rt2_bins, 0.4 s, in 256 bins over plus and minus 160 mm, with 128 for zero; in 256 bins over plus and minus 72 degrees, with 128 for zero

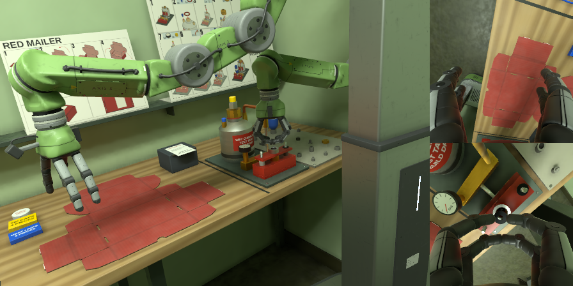R 214 159 107, 1 -1 -100, -57 -82 0, 15, tips 19 -16 131, 18 15 131, -18 7 130, -18 -6 130. L 73 764 179, 0 0 -100, 92 40 0, 126, tips 18 74 147, 18 -74 147, -18 -74 147, -18 74 147. Base. Camera -633 701 458, 88 -35 -31, -41 -91 -12

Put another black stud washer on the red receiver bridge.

0 119 163 118 128 128 129 254 128 128 128 128 128 128 128 128 128 128 128 128 128 128 128 128 128 128 0 128 128 128 128 128 128 128 128 128 128 128 128 128 128 128
